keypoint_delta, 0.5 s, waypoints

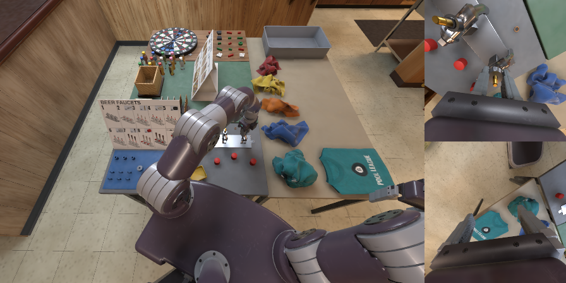R 552 558 95, 0 100 0, -91 0 42, 94. L 181 806 524, 0 100 0, 73 -1 68, 29. Base. Head 25 60. Camera 918, 0 87 50, 100 0 0

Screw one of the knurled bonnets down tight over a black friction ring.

R500500500501500499501500499 L500500500506500478495500520 B500500500
